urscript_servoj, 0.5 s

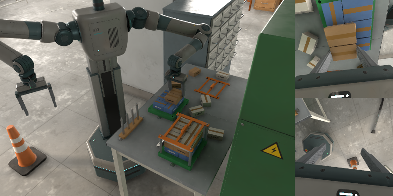R joints -7 111 -6 131 -82 66 -140, 382 -465 283, 0 0 -100, 0 -100 0, 128. L joints 57 64 -82 132 -115 92 10, 386 346 95, -8 13 -99, -85 -52 0, 83. Torso joints 808. Base. Camera 1507 -358 1070, -73 32 -61, 43 90 -4
servoj([-0.1152, 1.9457, -0.1041, 2.2941, -1.4235, 1.1597, -2.4478]) # right
rq_move(0) # right
servoj([0.9875, 1.1152, -1.4383, 2.2974, -1.9999, 1.6014, 0.1697]) # left
rq_move(90) # left
set_torso([0.808])
set_base([0.000, 0.000, 0.0000])

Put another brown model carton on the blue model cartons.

servoj([0.9944, 1.1177, -1.4335, 2.3032, -1.9897, 1.6083, 0.1706]) # left
rq_move(66) # left
set_base([0.000, 0.000, -0.0003])
